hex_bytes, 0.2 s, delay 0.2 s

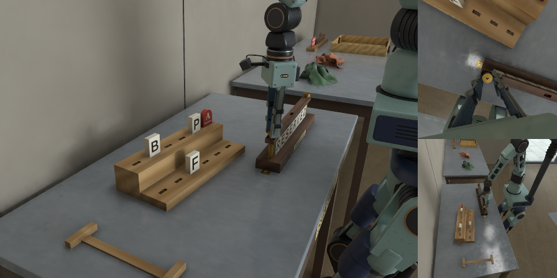R 174 371 899, 0 100 0, -14 0 99, 26. Base. Camera 1292, 0 41 91, 100 -1 0

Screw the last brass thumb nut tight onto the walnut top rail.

800800800800800800B47800800800
